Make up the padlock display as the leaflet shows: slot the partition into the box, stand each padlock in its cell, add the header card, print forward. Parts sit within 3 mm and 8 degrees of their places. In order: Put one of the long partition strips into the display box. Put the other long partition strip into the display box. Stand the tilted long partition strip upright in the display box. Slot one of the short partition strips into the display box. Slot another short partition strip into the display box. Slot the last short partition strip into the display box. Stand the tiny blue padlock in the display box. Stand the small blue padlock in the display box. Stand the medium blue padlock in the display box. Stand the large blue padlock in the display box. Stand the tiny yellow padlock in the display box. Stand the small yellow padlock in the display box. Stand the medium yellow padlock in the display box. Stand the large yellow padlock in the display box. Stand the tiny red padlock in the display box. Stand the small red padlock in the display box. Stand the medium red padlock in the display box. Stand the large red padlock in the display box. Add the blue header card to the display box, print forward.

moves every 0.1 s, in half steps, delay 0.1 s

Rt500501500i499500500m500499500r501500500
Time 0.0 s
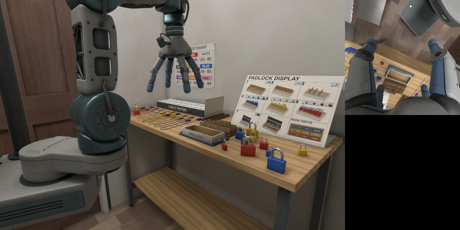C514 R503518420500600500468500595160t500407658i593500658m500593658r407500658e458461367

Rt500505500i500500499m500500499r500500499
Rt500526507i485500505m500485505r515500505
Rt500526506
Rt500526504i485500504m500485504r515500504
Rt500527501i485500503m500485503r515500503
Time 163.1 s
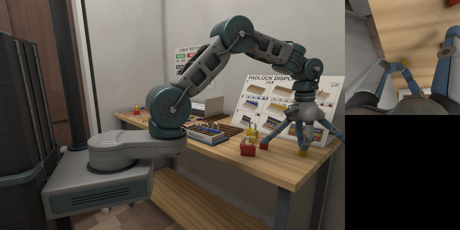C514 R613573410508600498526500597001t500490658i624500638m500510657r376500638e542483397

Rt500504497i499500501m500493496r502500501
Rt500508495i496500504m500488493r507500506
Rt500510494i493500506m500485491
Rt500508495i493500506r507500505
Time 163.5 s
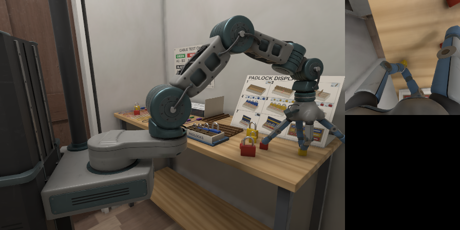C514 R613573410508600498526500597000t500493657i623500639m500508657r378500640e542483397

Ri493500506r507500505
R498488502i493500505r507500505
R494466504i493500505r507500505
R477446518i494500504r507500505
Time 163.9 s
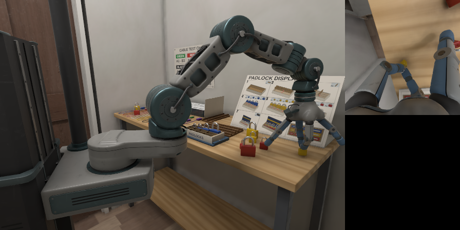C514 R613573410508600498526500597000t500494656i616500645m500507657r386500646e542482397

R450436537i493500504r507500504
R429442553500498500500i494500504r507500504
R418454562i494500504r508500504
R414468564t500507496i495500503r507500504
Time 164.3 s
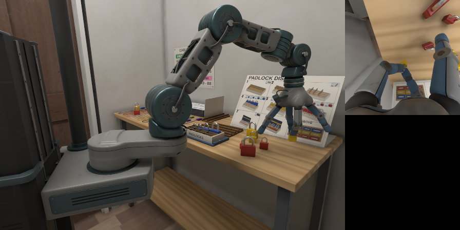C514 R604560417509600498526500597000t500494656i607500651m500507657r395500652e532474399

R410476566i498500501
R408480568500504502500
R408482568500510502500e445480512
R410486568500518502500i499500500r501500500
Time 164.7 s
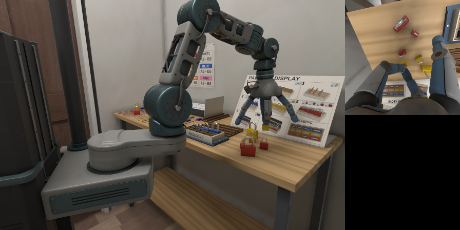C514 R586554431509600498526499596000t500494656i603500654m500507657r402500656e518467402

R410486568500522502500
R409486570500524502500i498500501m500486491
R408486568500524502500i496500502
R410488568500524502500
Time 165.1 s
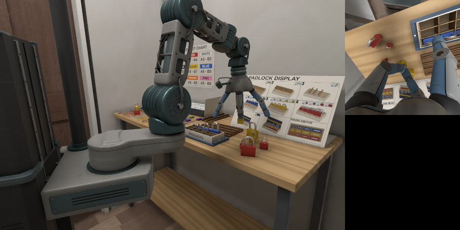C514 R566551446509600497541499591000t500494656i602500654m500507657r403500656e507464405

R410490568500524502500
R410494568500526502500
R408498568500526500500
R410504568500524500500
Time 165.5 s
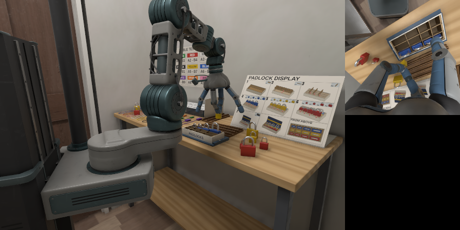C514 R547549460508600495557499582000t500494656i598500656m500507657r403500656e498463410

R410512568500524502500
R418528562500524502500
R429546553500522500500
R448554538502518500500
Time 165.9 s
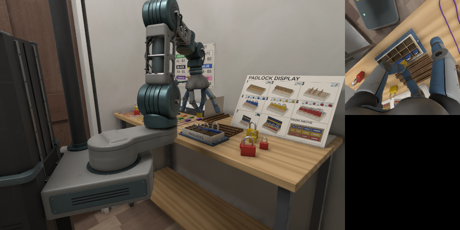C514 R528552474507600494571500570000t500494656i598500656m500507657r403500656e493463418

R473552520502514502500
R492536507
R500516502
hold
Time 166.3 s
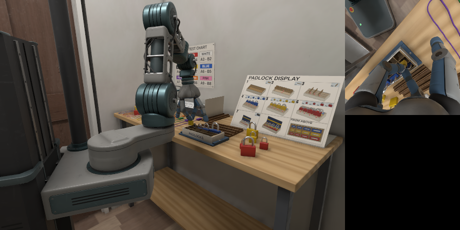C514 R521562480506600493578500562000t500494656i598500656m500507657r403500656e492464426

Rt500503499i499500500m500489494
Rt500501500i500500499m500493496r499500500
R502502498i503500498r496500499
R502506500502500502500i505500498r495500498
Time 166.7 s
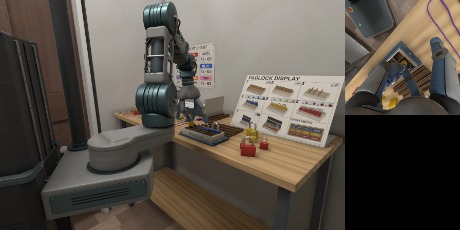C514 R521563480506600494578500563000t500493657i598500656m500507656r403500656e492464426

R502512500i505500498r496500498
R502518500
R500522500i502500499r498500498
R500524500
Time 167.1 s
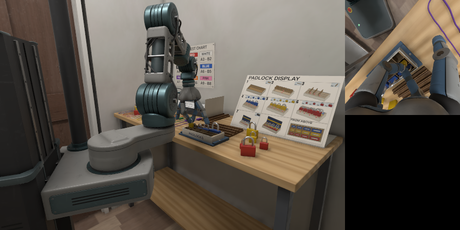C514 R521565480505600494578500563000t500492657i603500653m500507656r398500654e493464426

R500520500
R500512500
R500506500
hold
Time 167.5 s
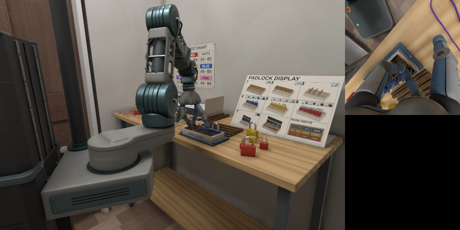C514 R521570480505600494578500563000t500492657i604500653m500507656r397500652e494465428

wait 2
Rt500502499m500497498
Rt500500499m500501500
Rt500498500m500502500
Rt500495500m500504500
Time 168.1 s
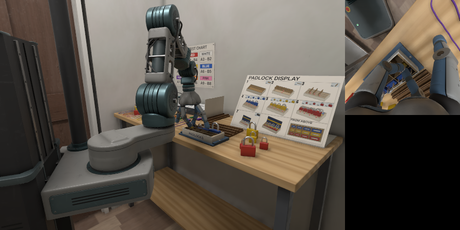C514 R521570480505600495578500563000t500492657i604500653m500508657r396500652e494465429

Rt500493501i506500497m500506500r494500497
Ri513500492m500506500r487500492
Ri513500491r485500490
Rr487500490
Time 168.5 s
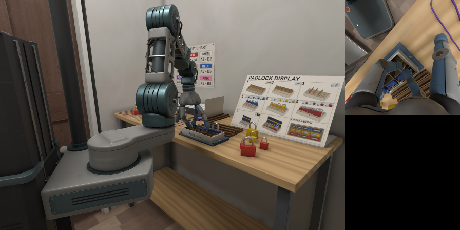C514 R521570480505600495578500563009t500485657i609500650m500513657r391500650e494465429

Ri506500495m500501501r491500493
Ri506500495
Ri505500495r497500497
Ri505500496
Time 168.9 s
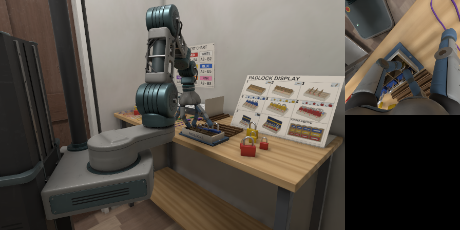C514 R521570480505600495578500563012t500485658i619500642m500515657r378500640e494465429

Rr499500499
R500496500
R500490498
R500478498500498500500
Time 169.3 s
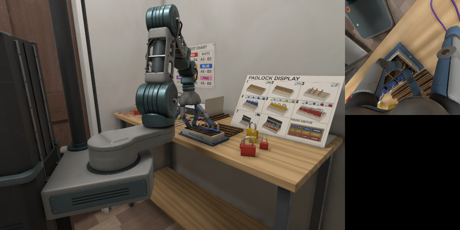C514 R521570480505600494578500563012t500485658i624500639m500515658r376500638e494465428

R502462498500494500500
R515450491498484498500
R541444477496470498500
R564454464496458496500
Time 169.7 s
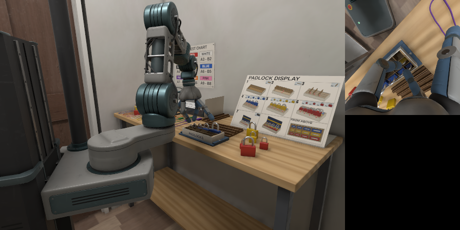C514 R523562479506600495574499567012t500485658i624500638m500515658r376500638e493464424

R581470454498454496500
R587486450496452496500
R589496448496452496500
R589504448498452494500
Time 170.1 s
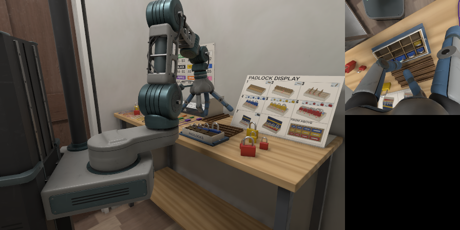C514 R536555471509599495553499585012t500485658i624500638m500515658r376500638e497463417

R589506448500452494500
R589506448500458494500
R589508448498466494500
R589510450500478496500
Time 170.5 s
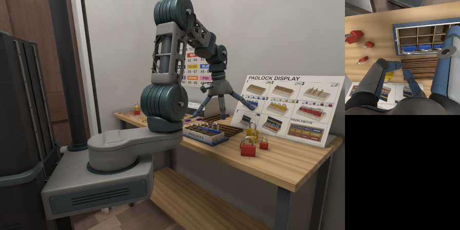C514 R558556459514599498516500599012t500485658i624500638m500515658r376500638e504464411

R589510450500490498500
R585510450
R579510455
R562514464
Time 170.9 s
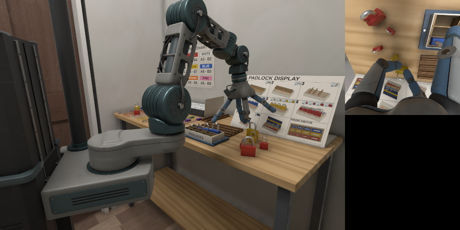C514 R576558448515599499506500600012t500485658i624500638m500515658r376500638e513467409

R539522477
R517520491
hold
hold
